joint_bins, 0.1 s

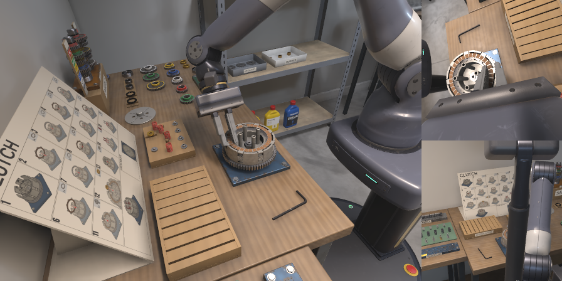R joints 28 43 85 35 77 -135, 474 -82 962, -1 64 -77, 100 1 0, 17. Torso joints 525. Base. Camera 635 364 1344, -20 -76 -63, -95 31 -8

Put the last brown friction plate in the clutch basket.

128 128 128 128 128 128 74 128 128 128 128
